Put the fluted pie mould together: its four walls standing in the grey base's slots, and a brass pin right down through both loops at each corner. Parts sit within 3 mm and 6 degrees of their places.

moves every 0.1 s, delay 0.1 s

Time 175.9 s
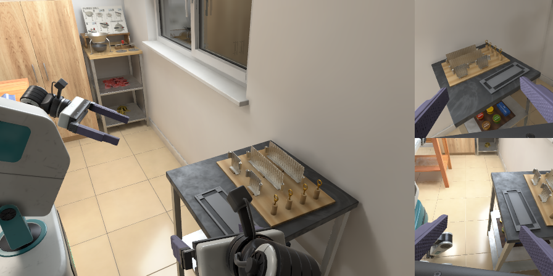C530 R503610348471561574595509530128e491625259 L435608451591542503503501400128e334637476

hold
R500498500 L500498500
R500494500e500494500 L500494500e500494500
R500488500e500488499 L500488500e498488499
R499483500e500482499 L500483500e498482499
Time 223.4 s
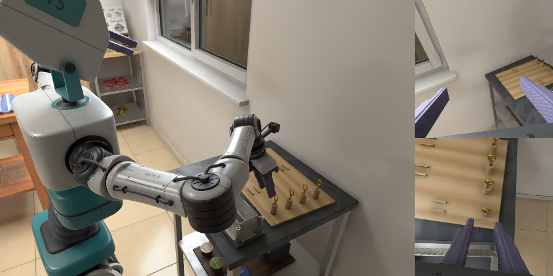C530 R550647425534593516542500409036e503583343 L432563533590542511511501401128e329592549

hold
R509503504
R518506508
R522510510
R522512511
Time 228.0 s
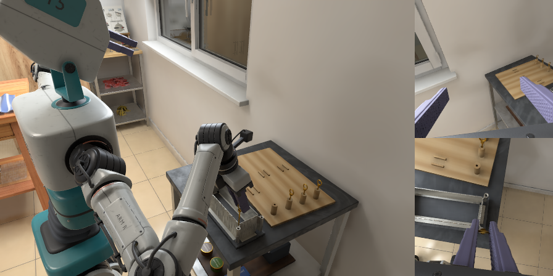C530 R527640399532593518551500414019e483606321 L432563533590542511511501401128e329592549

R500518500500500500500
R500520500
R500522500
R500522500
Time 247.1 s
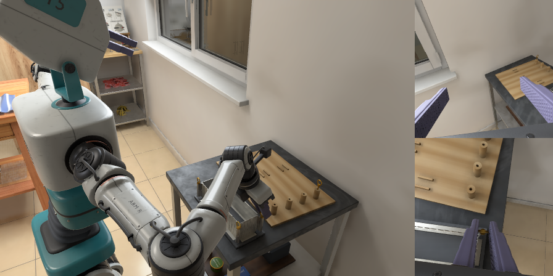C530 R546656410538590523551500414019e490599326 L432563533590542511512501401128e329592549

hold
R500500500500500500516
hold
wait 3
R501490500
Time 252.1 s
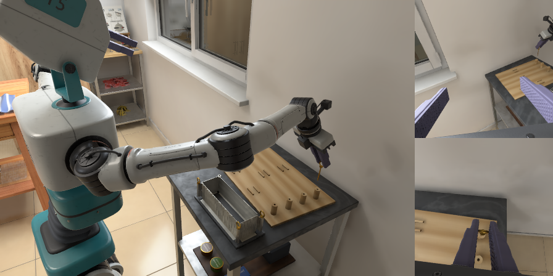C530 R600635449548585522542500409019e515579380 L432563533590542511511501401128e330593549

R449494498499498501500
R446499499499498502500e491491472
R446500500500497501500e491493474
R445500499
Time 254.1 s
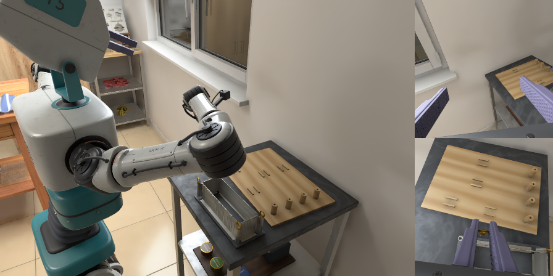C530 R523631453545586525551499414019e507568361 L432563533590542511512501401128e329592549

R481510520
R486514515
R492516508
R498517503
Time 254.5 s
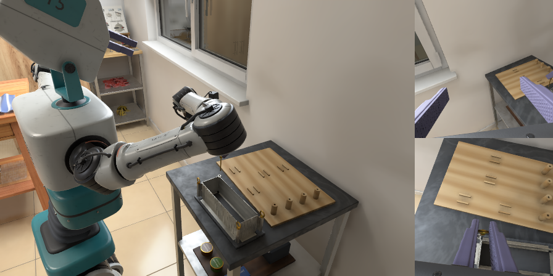C530 R516637461545586526551499414019e508564374 L432563533590542511512501401128e329592549

R500518500
R500518500
R500520500
R500523500e504507505
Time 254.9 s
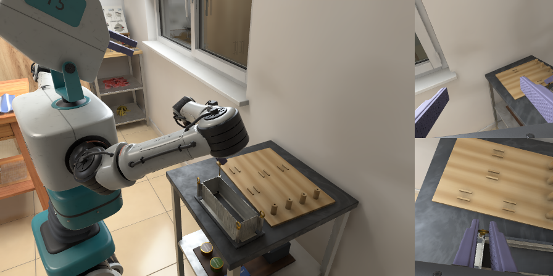C530 R516644462545586526551499414019e510567375 L432563533590542511511501401128e329592549

R500524500e504507506
R500522500e504507506
R499516500
R500511499
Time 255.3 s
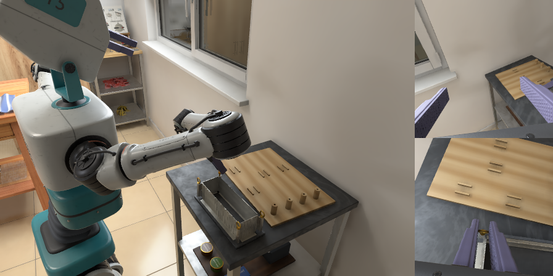C530 R516654462545586526551499414019e512570378 L432563533590542511512501401128e329592549

R500505500
hold
R500502499
hold
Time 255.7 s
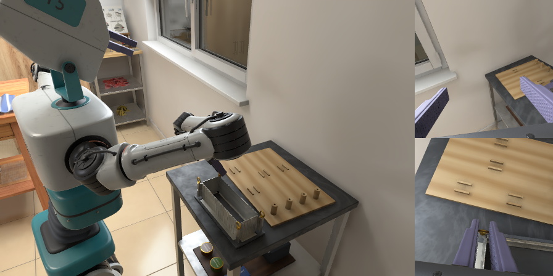C530 R516656462545585526551499414019e512571379 L432563533590542511511501401128e329592549

hold
R500500500500500500500
hold
hold
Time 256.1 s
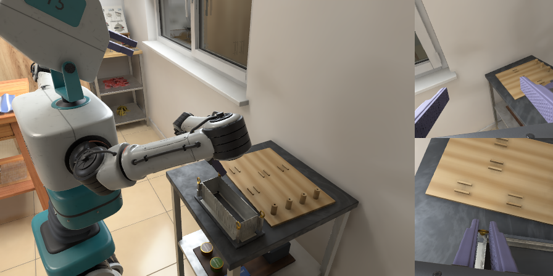C530 R516656462545585526551500414019e512572379 L432563533590542511512501401128e329592549

hold
R500500500500500500516
hold
hold
hold
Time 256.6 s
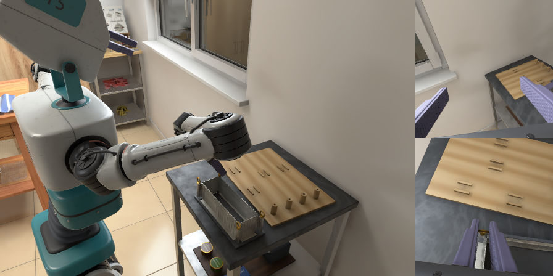C530 R516656462545585526551500414022e512571379 L432563533590542511512501401128e329592549

hold
R500491500
R500480499500500500506
R499470491
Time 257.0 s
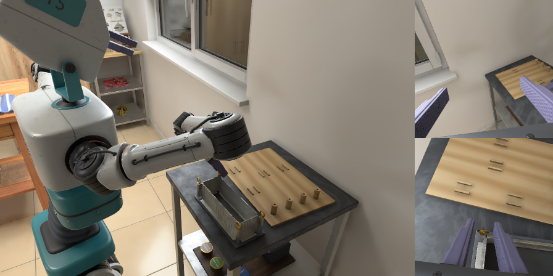C530 R516654462545585526551500414035e512571378 L432563533590542511511501401128e329592549

R496466480500500501509
R495467470e488492461
R494471464500500500506
R494476464
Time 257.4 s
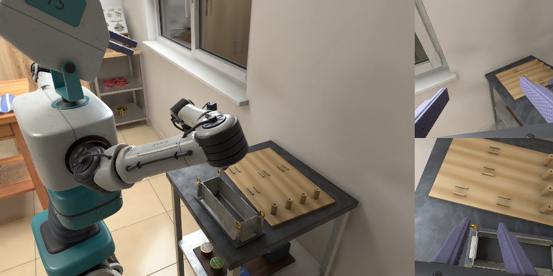C530 R514640454544586527551500414050e508567366 L432563533590542511511501401128e329592549

R495480469
R496486477
R497491485
R499496493
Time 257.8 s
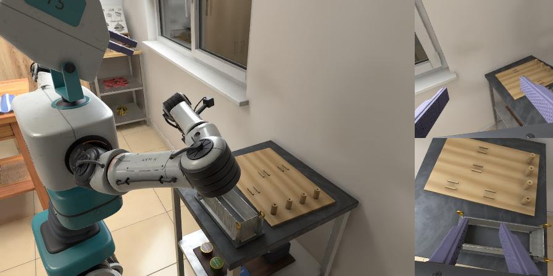C530 R512631439545585527551501414056e502571348 L432563533590542511511501401128e329592549

R500499498499500500503
hold
hold
hold
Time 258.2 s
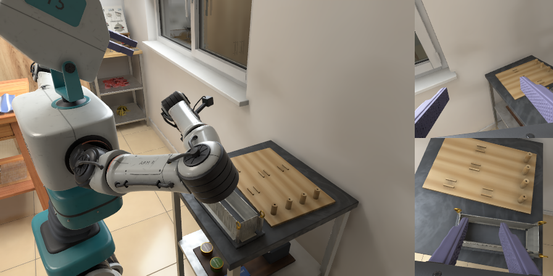C530 R512630438545586526551500414056e502571348 L432563533590542511511501401128e329592549

hold
hold
hold
hold
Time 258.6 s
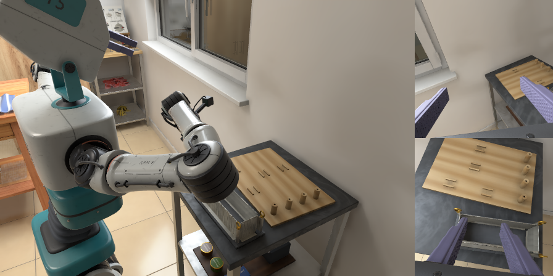C530 R512630438545586526551500414059e502571348 L432563533590542511511501401128e329592549

hold
hold
hold
hold
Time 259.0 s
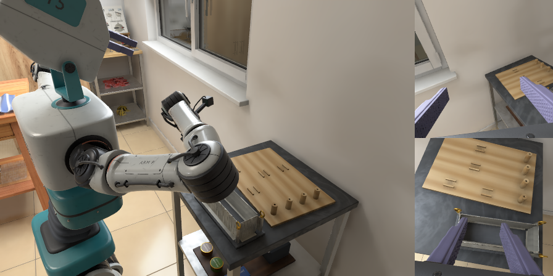C530 R512630438545586526551500414059e502571348 L432563533590542511511501401128e329592549

done
